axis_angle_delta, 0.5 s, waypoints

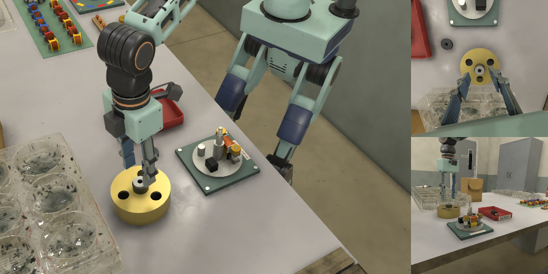R 704 47 111, -1 0 -100, 15 99 0, 52. Base. Camera 1084 451 755, -59 -39 -71, -59 80 5

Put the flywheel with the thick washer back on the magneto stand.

position: 0.1 0.1 -4.0; rotation: -0.21 -0.75 -0.63 0.4
base: 0.0 0.0 0.0
